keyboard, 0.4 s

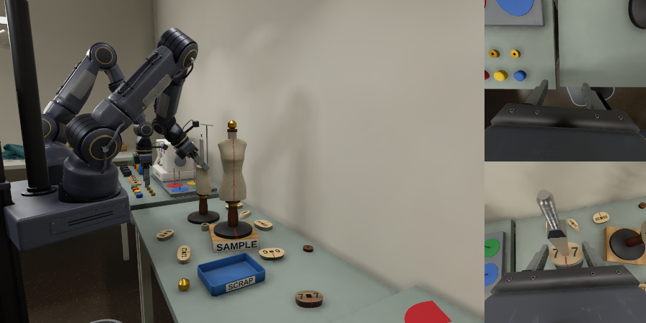R -155 211 1126, 60 77 24, 37 0 -93, 66. L -420 297 1237, 0 100 0, 39 0 -92, 67. Base. Camera 429, 0 17 99, 100 0 0

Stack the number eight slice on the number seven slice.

R> a1 r2 z13
